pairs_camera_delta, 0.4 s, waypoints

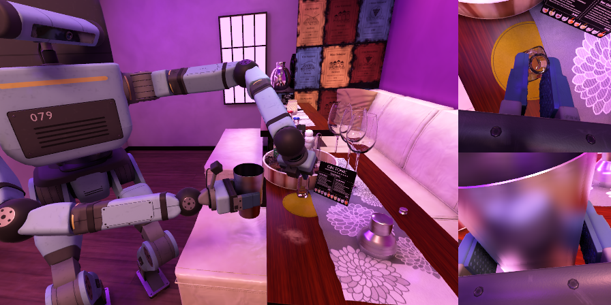R 60 109 635, 97 -13 19, 22 35 -91, 75. L 227 60 697, 44 50 75, 78 19 -59, 15. Camera 1207, -6 -93 -37

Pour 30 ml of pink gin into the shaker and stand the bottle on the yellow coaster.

R: position x=+0 y=+0 z=+0 grip=-10 | L: position x=+4 y=+25 z=+12 rotation rx=+0.1 ry=+0.1 rz=+0.1 grip=-15
